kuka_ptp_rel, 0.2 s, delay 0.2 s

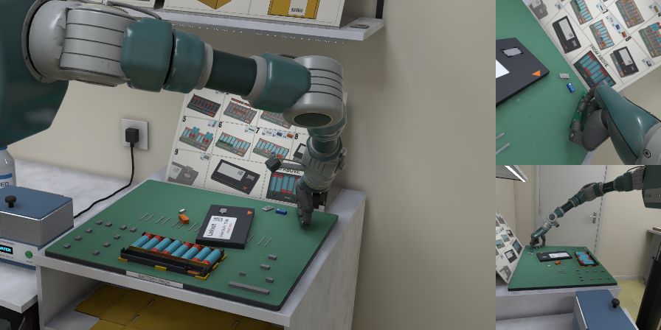R joints 72 51 -111 64 120 -18 -34, 619 -325 16, 0 0 -100, 90 44 0, 10, tips 17 29 107, 18 64 108, 6 44 64, -10 41 57, -21 40 52. Torso joints 835. Base. Camera -780 -725 677, 88 34 -34, 37 -93 4

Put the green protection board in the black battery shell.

PTP_REL {A1 3.00, A2 3.37, A3 -1.55, A4 7.18, A5 -3.62, A6 -0.42, A7 1.02}
GRIP(0.0)
SET_ring({ring_x -0.5, ring_y 1.5, ring_z -1.4})
SET_little({little_x -0.5, little_y 1.4, little_z -1.0})
